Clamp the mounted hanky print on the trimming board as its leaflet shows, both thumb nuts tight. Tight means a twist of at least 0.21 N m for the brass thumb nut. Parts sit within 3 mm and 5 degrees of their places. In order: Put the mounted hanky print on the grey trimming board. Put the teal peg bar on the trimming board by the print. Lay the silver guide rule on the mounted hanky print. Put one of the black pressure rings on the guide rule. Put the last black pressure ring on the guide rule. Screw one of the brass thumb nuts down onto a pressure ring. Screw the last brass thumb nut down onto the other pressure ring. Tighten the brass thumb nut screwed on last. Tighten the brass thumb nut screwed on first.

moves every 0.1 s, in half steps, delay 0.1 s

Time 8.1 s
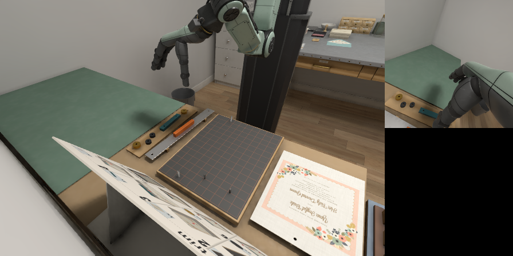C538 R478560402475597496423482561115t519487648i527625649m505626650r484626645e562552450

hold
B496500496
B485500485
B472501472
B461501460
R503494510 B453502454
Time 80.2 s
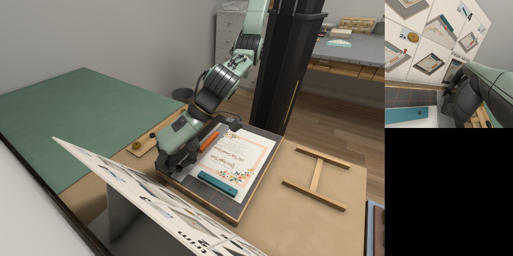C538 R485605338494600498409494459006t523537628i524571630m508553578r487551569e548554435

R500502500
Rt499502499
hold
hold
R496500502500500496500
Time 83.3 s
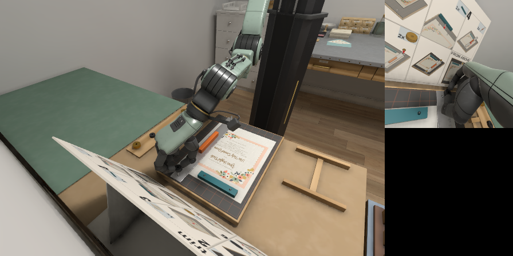C538 R484605338494600499409494459006t522537629i525571631m508553581r487549572e548554434

R500506500
R500508500
R500512502
R500512500
R500512500
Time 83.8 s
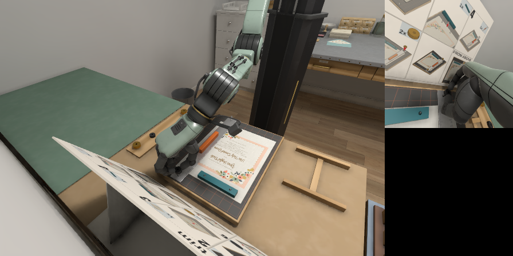C538 R484607338493600500409494459006t522537629i525571631m508553581r487549572e548554434

R500510500
R500512502
R500514502
R500512500
R500508500t500503498m500500501
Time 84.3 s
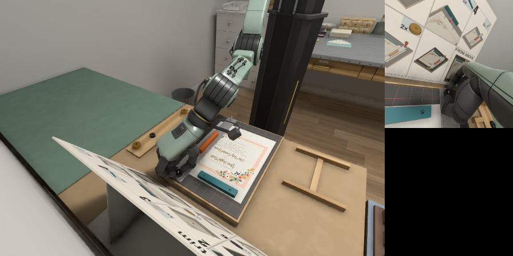C538 R484610338493600500409494459006t522537629i525571630m508553581r487549572e548554434

R500504502
R500504502m500500499r500501499
Ri500497499
R500500500t500503498i500496499m500500497r500501498
hold
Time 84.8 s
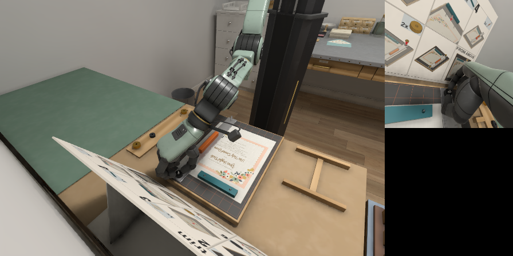C538 R484611338493600499409493459006t522537628i525571630m508553581r487550572e548554434

Rm500500498r500500498
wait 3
Rt500502499i500498499
Rt500501500i500499500
Rt500499500i500501500
hold
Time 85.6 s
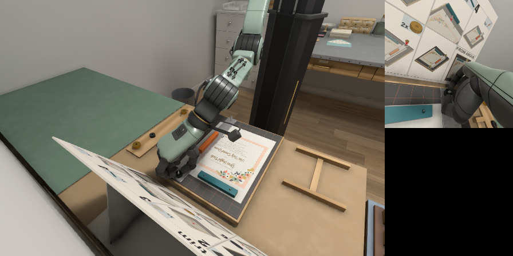C538 R484611338493600500409494459006t522537628i524571630m508553578r487550569e548554434

Rt500498500i500502500
hold
Rt500495500i499505500
Rt500495500i499508500m500499505r500499504
Rt500497500i499506500m500500507r500499507
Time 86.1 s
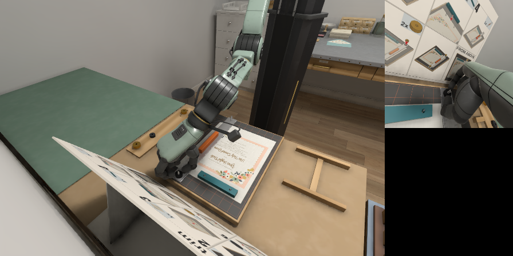C538 R484611338493600500409494459012t522533628i524575630m508553578r487550569e548554434

Rm500500507r500498508
Rt501501500i500501500m500500506r500499506
Rm500500505
Rr500500502
hold
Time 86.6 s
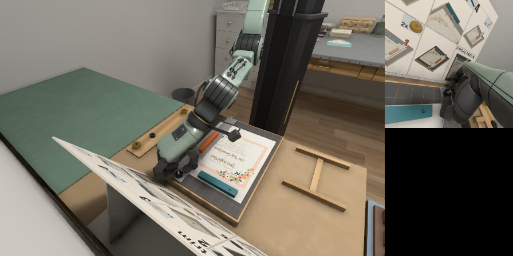C538 R484611338493600500409494459016t522532628i523581630m508552589r487548578e548554434

hold
R500492500
R500480500
R500466502
R500454502
R495446508496500504500
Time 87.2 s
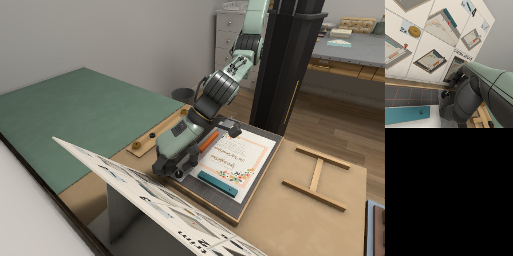C538 R484607338493600500409493459016t523532628i523581630m508553589r487548579e548554434

R491448519492500505500t500499500i500501500
R481458543485500509500
R470468562479500513500
R461482580479500515500
R454494589483500513500
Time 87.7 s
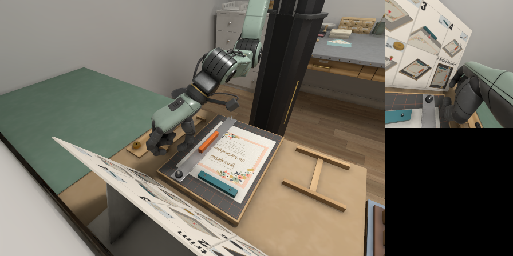C538 R480594346486598488410483460017t522531628i523582630m508553589r487548579e550561445

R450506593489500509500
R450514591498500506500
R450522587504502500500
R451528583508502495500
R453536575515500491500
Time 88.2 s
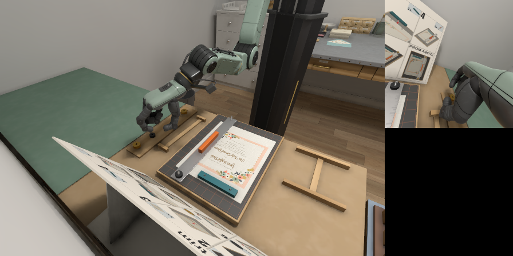C538 R466595370479596481411474462017t522531628i523582630m508553589r487548579e552569464

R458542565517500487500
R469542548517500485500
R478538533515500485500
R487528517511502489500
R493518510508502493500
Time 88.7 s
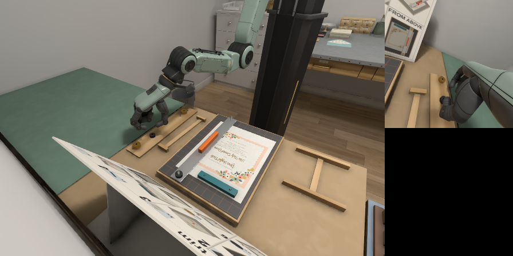C538 R456607387493600496409492459017t522531628i523582630m508553589r487548579e546568466

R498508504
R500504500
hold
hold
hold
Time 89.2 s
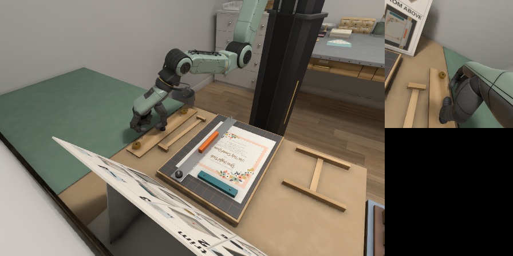C538 R456609388495600498409495459017t522531628i523582630m508553589r487548579e545567465

R509498511
R521498523
R532498536
R535498542
R528500534500498498500
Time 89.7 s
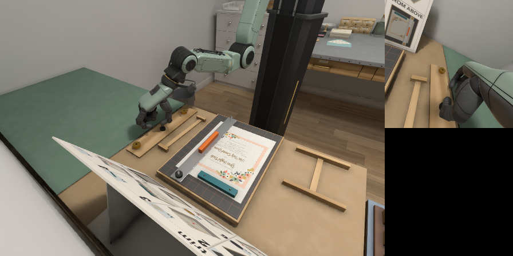C538 R462608395495600498409494459017t522531628i523582630m508553589r487548579e552570471

R517502521
R505502508
R502504502
hold
hold
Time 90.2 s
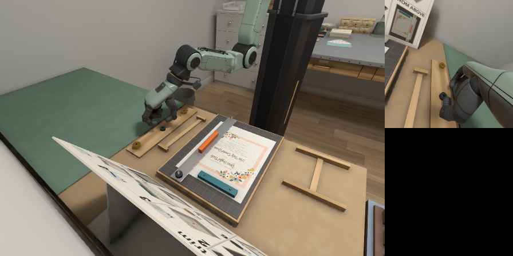C538 R465609398495600498409495459017t522531628i523582630m508553589r487548579e554571474

hold
R500504500
R500510500
R502518500
R502524500498500502500
R502526500
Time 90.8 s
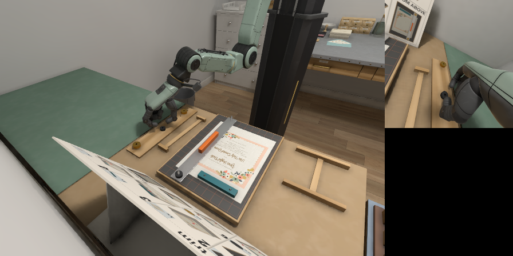C538 R465611398496600498409495459017t522531628i523582630m508553589r487548579e554571474

R500524500t500502500i500498500
R500516500t500505500i501495500
R500510500t500508500i501492500
Rt500509500i501495500
Ri500495500
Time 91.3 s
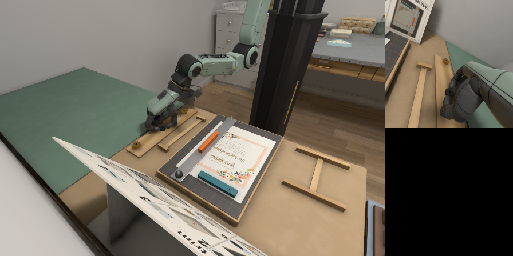C538 R465616398495600497409494459009t522536628i524576631m508553589r487548579e555572475

Rt500495500i500499499
Rt500496499i500497498m500500498r500500498
Ri500497498m500499496r500500496
Rt500501500i500497499
Rm500500496r500500496
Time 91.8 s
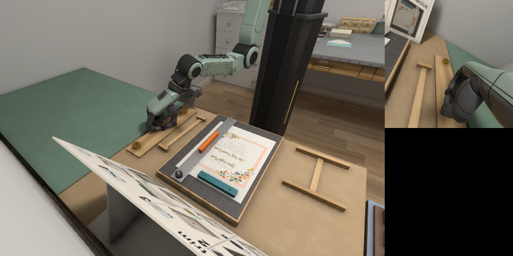C538 R465617397495600497409494459008t522536627i524573629m508553588r487548577e555572475

R500498502i500497500m500500496r500500497
Rt500502500m500500496r500500497
Ri500496499m500500496r500501497
Rt500503499m500500496r500501497
hold
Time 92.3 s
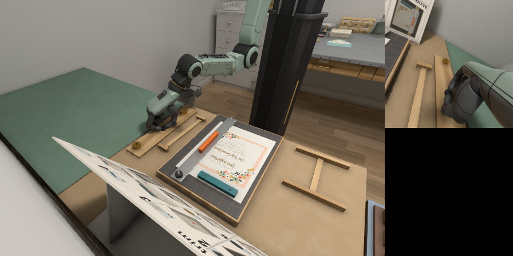C538 R465616398495600497409494459006t522537628i524572630m508552581r487549572e555572475

Rm500501498r500501498
R500492500
R500482500
R504468500
R510458501498500504500
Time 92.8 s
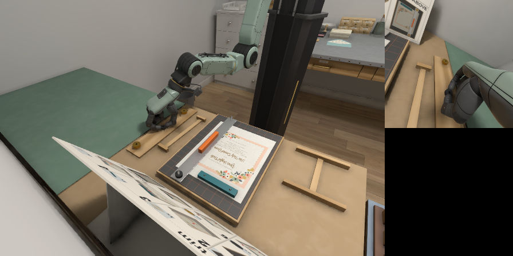C538 R465615398495600497409494459007t522537628i524572630m508553578r487550569e555572475

R528454504491500509500
R548456507485500515500
R570464509481500517500
R587474512481500517500
R598482510483500513500
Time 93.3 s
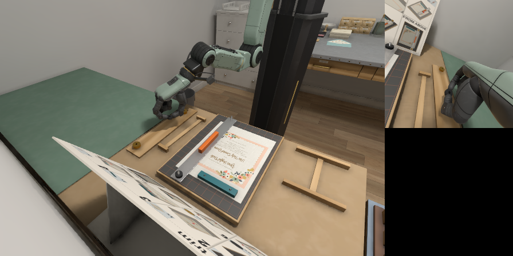C538 R475603399485598487410481460007t522537628i524572630m508553578r487550569e565574483

R602486511486500507500
R600490510
R600494508496500496500
R600498506501498492500
R598502506507498488500
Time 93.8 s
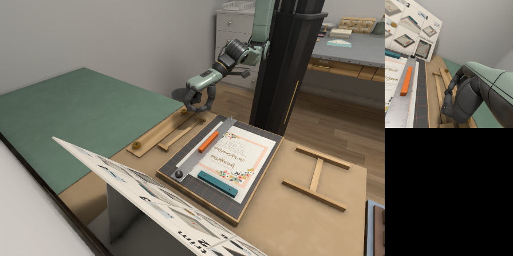C538 R501599401478595477412471463007t522537628i524572630m508553578r487550569e578574503

R596508506515500485500
R590512504519500483500
R576514501521498483500
R558516500521498483500
R538516500517500487500
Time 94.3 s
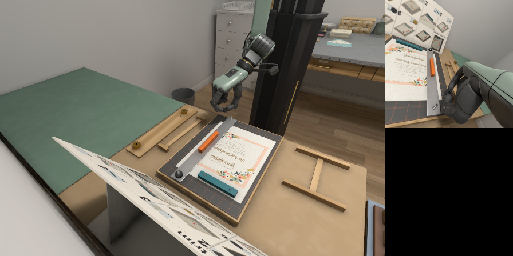C538 R526601403489599489409486460007t522537628i524572630m508553578r487550569e575573506

R520512499510500493500
R508510501
R502508500502500498500
R500506500502500498500
hold
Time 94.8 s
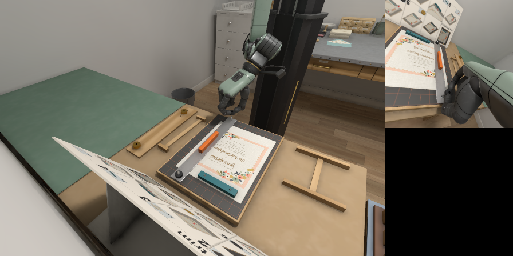C538 R532604404495600498409494460007t522537628i524572630m508553578r487550569e574574502

R500502498
hold
hold
hold
R500502500500500496500
R500504500503500492500
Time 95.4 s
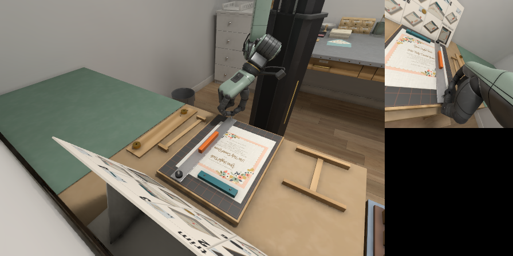C538 R532604403496600498409496459007t522537628i524572630m508553578r487550569e574574502

R498504500505500492500
R500506500502500494500
R500508500
R500508500
R500510500
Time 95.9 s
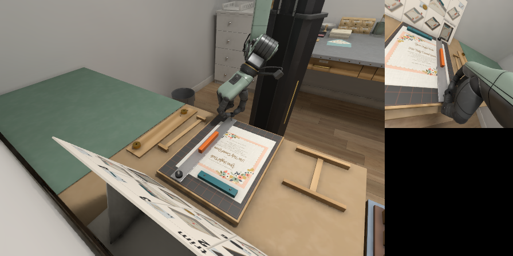C538 R532606403501600500409501459007t522537628i524572630m508553578r487550569e574574500

R500512500
R500512500
R500510500
R500510500
R500510500
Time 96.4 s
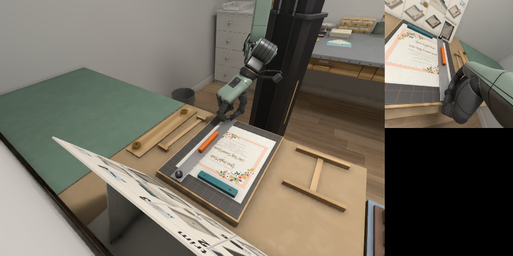C538 R532609403501600500409501459007t522537628i524572630m508553578r487550569e574574501

R500510500
R500508500
R500506500
hold
hold
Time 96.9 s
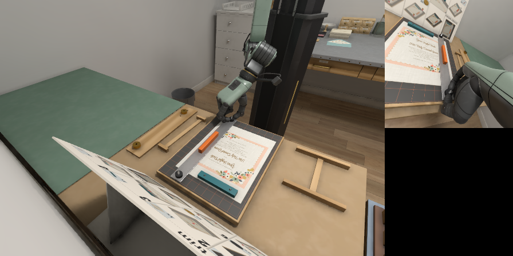C538 R532611403501600500409501459007t522537628i524572630m508553578r487550569e574574502

hold
Rt500501500i500498500
Rt500499500i500499500
Ri500501500
hold
Rt500499500i500502500
